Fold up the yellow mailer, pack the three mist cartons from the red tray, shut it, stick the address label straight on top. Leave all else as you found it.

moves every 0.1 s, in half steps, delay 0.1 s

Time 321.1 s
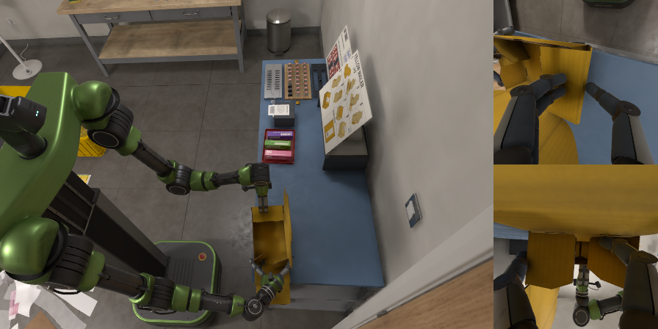C557 R497831345505544590401514499126t500421642i512542647m488592637e398774303 L489816400501591458497542591029t500523646i512478646m488477647e405774414

R494518507 L502508499477496493500t500504500i500496500m500496500
Rt500505502i500500499 L503514495458492486500t500514500i500488500m500488500
Rt500507502 L501516488464488477500t500519499i500485500m500486500
Rt500508502i500501498 L498510481484484474500t500514499
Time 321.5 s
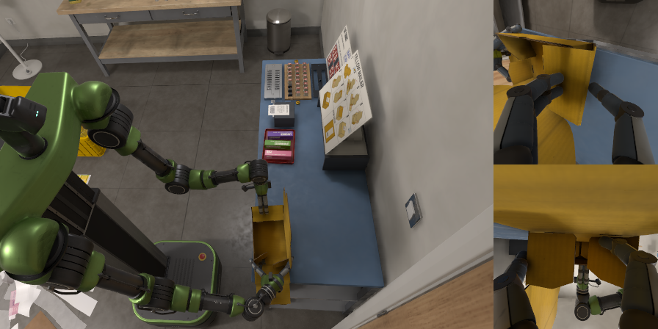C557 R497831345505544589401514498126t500421642i512542646m488592637e398774303 L490818399506584446497554584044t500531646i512471647m488471647e403774415

L496504474503482470500t500505500
R493516504i500501501 L496504472511480470500t500499500
Ri500500503 L495504470518480469500
R493516504 L495506468520480470500t500497500
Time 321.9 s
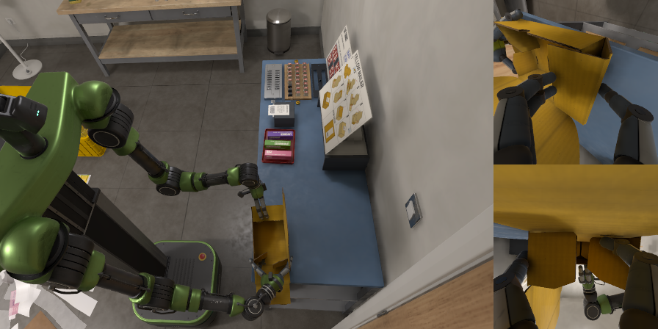C557 R497831345505544590401514499126t500424642i512543645m488593636e398775303 L490818395526581448498554584061t500541645i512463646m488463647e393778415

L495508468523484471500
L497510470521486472500t500497500
L499508477515492481500
Lt500494500
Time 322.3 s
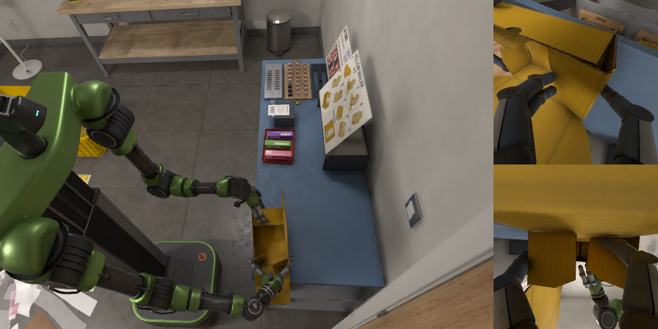C557 R497831345505545589401514498126t500424642i512542646m488592637e398774303 L490820391544582462497543590063t500543645i512463646m488463647e383779414

hold
Lt500491500
Lt500490500
Lt500489500
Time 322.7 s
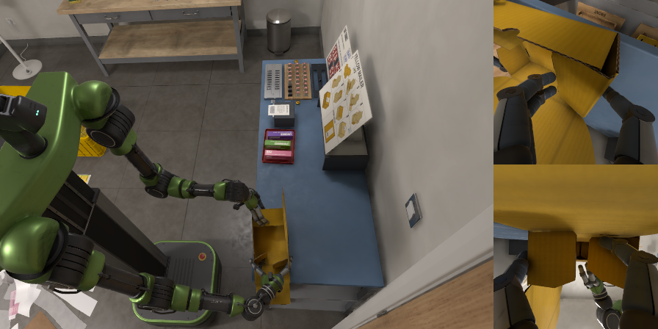C557 R497831345505545589401514498126t500424642i512542646m488592637e398774303 L490820390547581465497541591064t500544645i512463646m488463647e381779414

Lt500488500
Lt500487500
Lt500487500
Lt500487500
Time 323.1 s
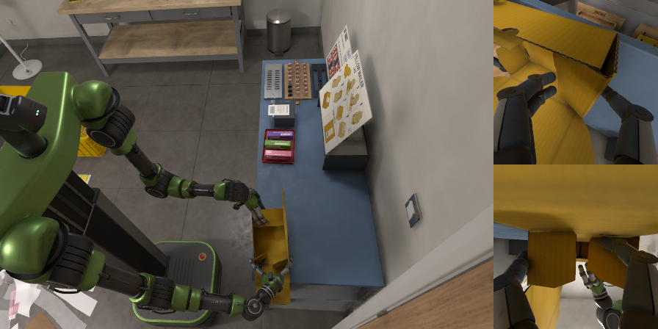C557 R497831345505545589401514498126t500424642i512542646m488592637e398774303 L490820390547581465497541591062t500542646i512463646m488463647e381779414

Lt500486499
hold
Lt500486499
Lt500486499
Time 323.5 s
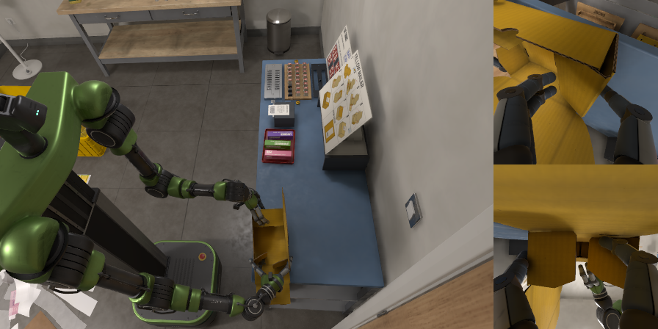C557 R497831345505545589401514498126t500424642i512542646m488592637e398774303 L490820391547581465497541591061t500541646i512463646m488463647e381779414

Rt500497500i500501501m500489507 Lt500485498
Rt500495499m500488507
Rt500496499i500502501 Lt500485498
Rt500499500i500504501 Lt500485498
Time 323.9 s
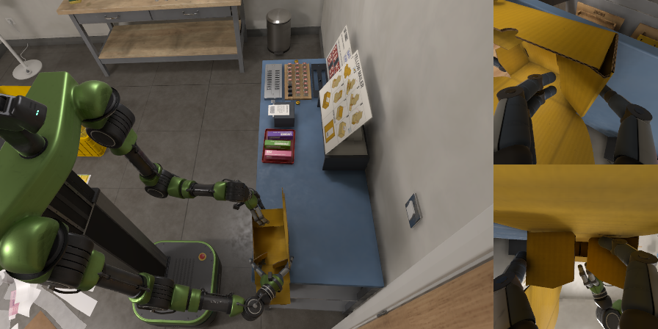C557 R497831345505545589401514498126t500419641i512541646m488590638e398775303 L490820391547581465497541591060t500540646i512463646m488463647e381779414

Rt500503502i500506502
Rt500507503i500508502 Lt500484498
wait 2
Rt500503500i500502500
Ri500503500 Lt500484498
Rt500504500i500504500
Rt500505501i500506501
Rt500506502i500507502 Lt500483498
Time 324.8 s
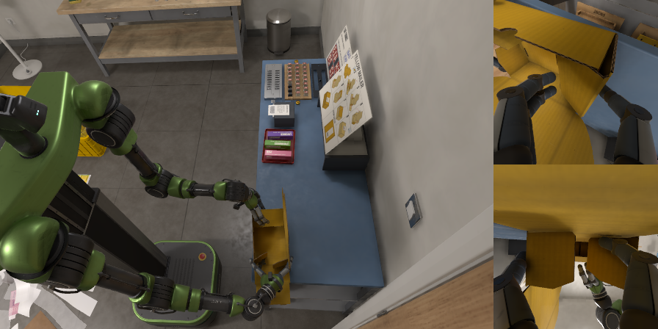C557 R497831345504545589401514498126t500422641i512541646m488590638e398774303 L490820391547581465497541591060t500539646i512463646m488463647e381779414

Rt500506503
Rt500501502i500501501 Lt500483497
Rt500503503i500501501m500493504
Rt500503503
Ri500500501
Rt500505503
